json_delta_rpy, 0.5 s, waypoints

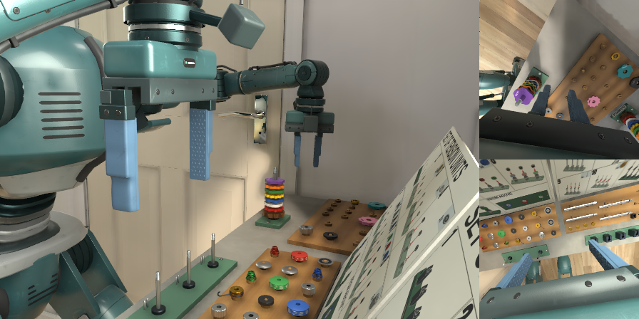R 379 -173 235, 0 0 -100, 0 -100 0, 110. L 346 464 141, -1 -1 -100, 94 35 -2, 34. Base. Camera 589 -485 326, -40 90 -19, 91 41 2

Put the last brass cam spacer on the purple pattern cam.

{"right": {"position": {"x": 0.0, "y": -0.2, "z": -0.1}}, "left": {"position": {"x": 96.8, "y": 126.2, "z": -68.0}, "rotation": {"roll": 0.7, "pitch": -0.5, "yaw": 36.9}}, "base": {"forward": -0.2, "left": 0.0, "turn_left": 0.0}}
